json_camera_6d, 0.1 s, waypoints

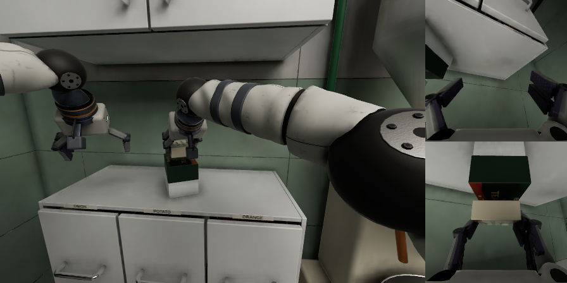R -93 8 518, -27 38 88, -95 7 -32, 69. L -300 27 463, -20 63 75, -95 7 -31, 120. Camera 1250, 0 -98 -22
{"right": {"position": [-0.093, 0.008, 0.518], "rotation": [0.185, 0.922, -0.341, -0.945, 0.073, -0.318], "gripper": 0.069}, "left": {"position": [-0.300, 0.027, 0.463], "rotation": [0.249, 0.775, -0.581, -0.947, 0.069, -0.313], "gripper": 0.120}}

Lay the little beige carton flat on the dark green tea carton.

{"right": {"position": [-0.098, 0.009, 0.518], "rotation": [0.185, 0.926, -0.330, -0.942, 0.072, -0.327], "gripper": 0.064}, "left": {"position": [-0.300, 0.027, 0.463], "rotation": [0.241, 0.775, -0.585, -0.950, 0.066, -0.305], "gripper": 0.120}}
